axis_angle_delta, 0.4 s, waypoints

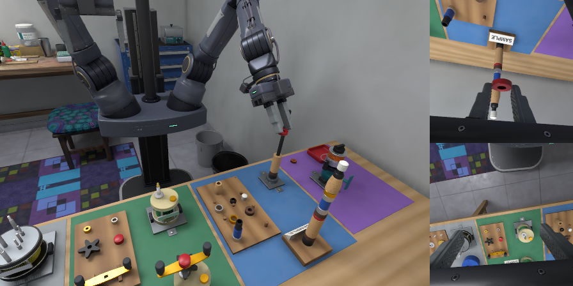R 364 -151 441, 0 0 -100, 0 100 0, 110. L 623 272 288, 63 14 -76, -22 98 0, 27. Base. Camera 1049 -100 583, -77 32 -56, 35 93 6

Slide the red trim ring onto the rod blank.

right position: 0.0 0.0 0.0
left position: -6.7 6.4 3.3; rotation: 0.00 0.02 1.00 19.9; gripper: 0.0
base: 0.0 0.0 0.0
